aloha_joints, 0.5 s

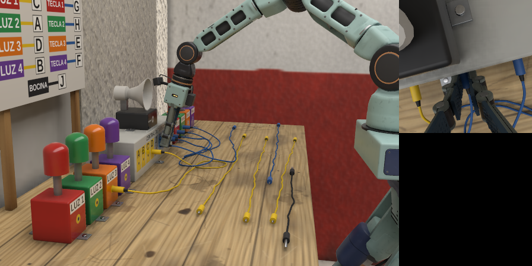R joints 44 54 32 79 -30 40 -2, 640 -248 863, 26 -1 -97, -6 -100 -1, 12. Torso joints 348. Base. Camera 348 1149 1205, 13 -97 -22, -99 -14 1
[0.770, 0.950, 0.560, 1.384, -0.531, 0.703, -0.034, 0.09, 0.348, 0.000, 0.000, 0.000]

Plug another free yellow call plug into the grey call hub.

[0.773, 0.946, 0.560, 1.389, -0.531, 0.703, -0.034, 0.21, 0.348, 0.000, 0.000, 0.000]
